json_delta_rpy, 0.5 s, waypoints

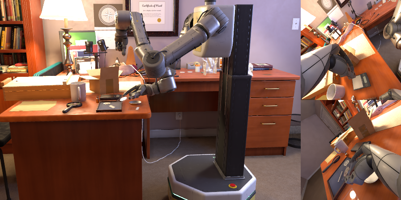R 531 160 815, 82 46 -33, 47 -88 -5, 33, tips 13 16 134, 17 82 135, 7 48 67, -11 47 60. L 552 13 1019, 0 0 -100, -17 98 0, 0, tips 19 -44 122, 20 -56 124, 7 -47 74, -11 -45 66. Camera 516 1695 1186, -7 -97 -25, -100 7 0

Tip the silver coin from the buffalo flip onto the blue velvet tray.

{"right": {"position": {"x": 2.8, "y": 0.4, "z": 5.2}, "rotation": {"roll": -1.7, "pitch": 2.6, "yaw": 0.0}, "grip": 0.18, "thumb": {"thumb_x": 1.0, "thumb_y": 19.0, "thumb_z": -3.0}, "index": {"index_x": 1.7, "index_y": -18.7, "index_z": -3.9}, "middle": {"middle_x": 0.0, "middle_y": 0.0, "middle_z": -0.1}, "ring": {"ring_x": 0.0, "ring_y": 0.1, "ring_z": 0.0}}, "left": {"position": {"x": -0.3, "y": -0.4, "z": 0.3}, "rotation": {"roll": -0.4, "pitch": 0.0, "yaw": 0.7}, "grip": 0.01, "thumb": {"thumb_x": 0.0, "thumb_y": -1.0, "thumb_z": -1.0}, "index": {"index_x": 0.5, "index_y": 2.1, "index_z": -1.0}, "middle": {"middle_x": -0.1, "middle_y": 0.1, "middle_z": 0.7}, "ring": {"ring_x": 0.0, "ring_y": 0.0, "ring_z": -0.1}}}
